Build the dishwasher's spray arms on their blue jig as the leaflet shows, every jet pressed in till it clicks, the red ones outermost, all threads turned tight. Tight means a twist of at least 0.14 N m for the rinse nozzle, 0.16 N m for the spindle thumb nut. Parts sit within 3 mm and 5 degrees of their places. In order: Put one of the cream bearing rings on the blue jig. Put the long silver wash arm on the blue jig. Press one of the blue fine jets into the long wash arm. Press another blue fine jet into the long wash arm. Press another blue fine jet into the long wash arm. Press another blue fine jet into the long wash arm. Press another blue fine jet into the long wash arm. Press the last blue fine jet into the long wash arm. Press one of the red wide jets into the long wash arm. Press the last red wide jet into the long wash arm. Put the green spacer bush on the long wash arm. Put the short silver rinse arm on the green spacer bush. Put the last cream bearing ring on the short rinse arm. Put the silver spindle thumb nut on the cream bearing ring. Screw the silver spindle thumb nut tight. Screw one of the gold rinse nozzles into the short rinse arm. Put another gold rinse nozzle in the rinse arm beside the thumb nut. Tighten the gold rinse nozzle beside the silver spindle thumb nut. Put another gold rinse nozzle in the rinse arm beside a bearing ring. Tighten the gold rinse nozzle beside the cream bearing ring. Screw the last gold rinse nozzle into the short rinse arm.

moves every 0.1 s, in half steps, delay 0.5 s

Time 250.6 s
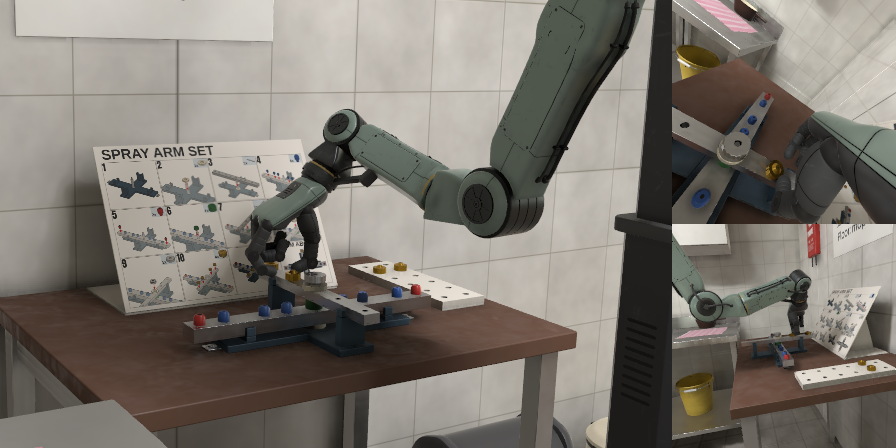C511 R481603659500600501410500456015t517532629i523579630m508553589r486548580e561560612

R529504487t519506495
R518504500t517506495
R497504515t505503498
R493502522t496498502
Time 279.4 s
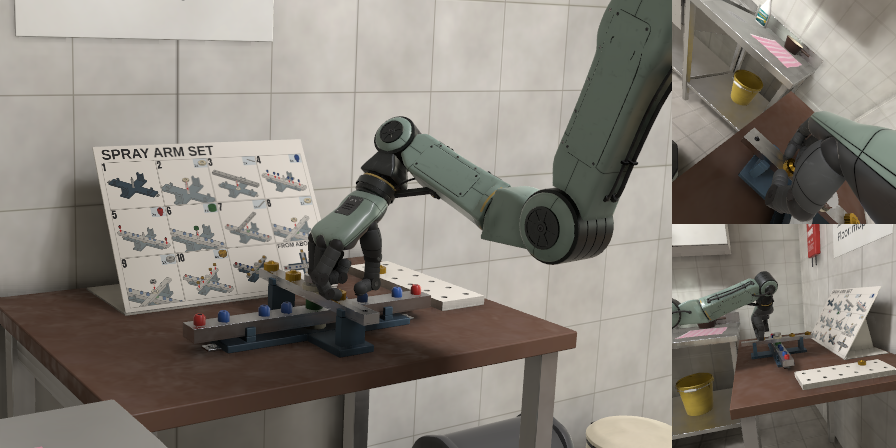C511 R508603629500600500424500435013t526535627i523582631m508553590r486548579e579563586

R500500522i501494499
R502500517i501493498
R476500488i502491497
R452500460i502491497
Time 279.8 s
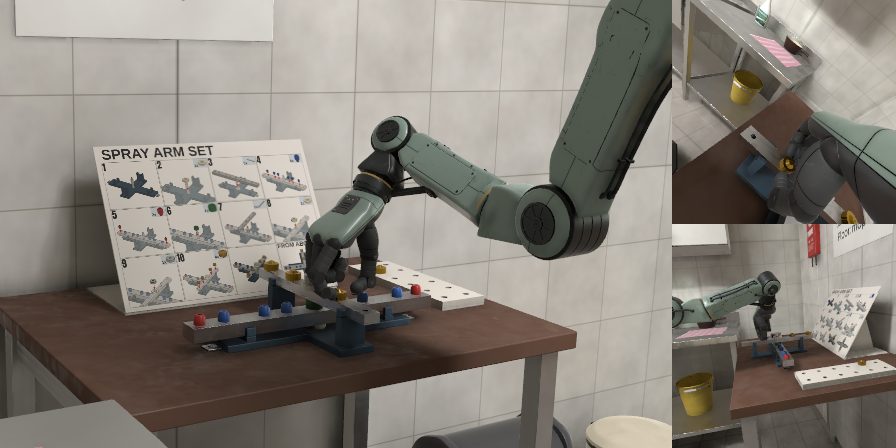C511 R505603630500600500425500434016t523533629i523583631m508553590r486548579e578562588

R468500465i501497499
R499500485i499502501
R514502488i499504501
R518502482t504504498
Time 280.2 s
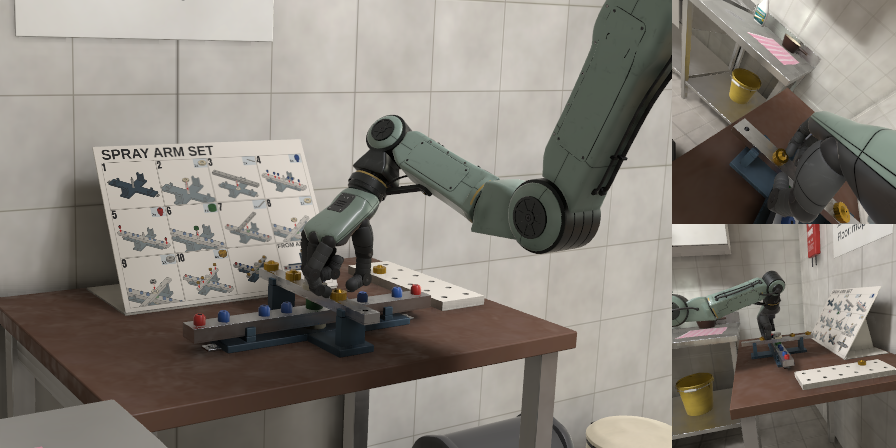C511 R503603633500600500424500435016t522533629i522583632m508553590r486548579e576561591

R516502476t506503498
R511502469t508503497
R504504464t510504497
R500504466t511505496
